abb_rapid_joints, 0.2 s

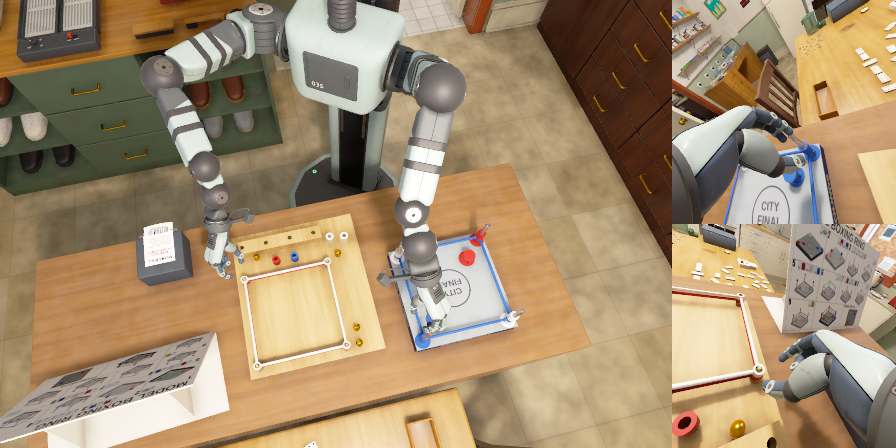R joints 106 26 60 89 34 17 -9, 625 -65 78, 8 44 -90, 98 -18 0, 20, tips 13 17 104, 13 62 105, 5 36 62, -8 34 56. L joints 140 12 -5 91 26 -10 39, 597 401 168, 21 -10 -97, -47 -88 -1, 30, tips 12 -18 104, 20 -60 105, 5 -60 105, -8 -34 55. Torso joints 756. Base. Camera 846 311 1137, -37 -16 -92, -37 93 -1
T_ROB_R: MoveAbsJ [105.7,26.1,59.5,89.4,34.1,16.6,-8.7], vmax, fine, tool0;
T_ROB_R: g_MoveTo 19.8;
T_ROB_R: Set_thumb [12.7,16.8,104.3];
T_ROB_R: Set_index [12.8,62.2,105.0];
T_ROB_R: Set_middle [5.4,36.2,61.9];
T_ROB_R: Set_ring [-8.4,34.2,55.6];
T_ROB_L: MoveAbsJ [140.4,12.2,-5.3,91.5,25.8,-10.4,39.5], vmax, fine, tool0;
T_ROB_L: g_MoveTo 29.7;
T_ROB_L: Set_thumb [12.4,-18.1,104.4];
T_ROB_L: Set_index [20.2,-60.4,105.2];
T_ROB_L: Set_middle [5.0,-60.4,105.3];
T_ROB_L: Set_ring [-8.3,-33.8,55.3];
Set_torso [756.1];
Set_base [0.0,0.0,0.0];

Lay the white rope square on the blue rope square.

T_ROB_R: g_MoveTo 19.7;
T_ROB_R: Set_thumb [12.8,16.6,104.3];
T_ROB_R: Set_index [12.8,61.6,105.0];
T_ROB_R: Set_middle [5.4,36.3,62.0];
T_ROB_R: Set_ring [-8.3,34.4,55.1];
T_ROB_L: MoveAbsJ [133.6,6.1,0.9,86.5,32.8,-12.8,52.4], vmax, fine, tool0;
T_ROB_L: g_MoveTo 29.5;
T_ROB_L: Set_thumb [12.5,-18.0,104.5];
T_ROB_L: Set_index [20.2,-60.5,105.2];
T_ROB_L: Set_middle [5.0,-60.5,105.2];
T_ROB_L: Set_ring [-8.3,-33.9,54.9];
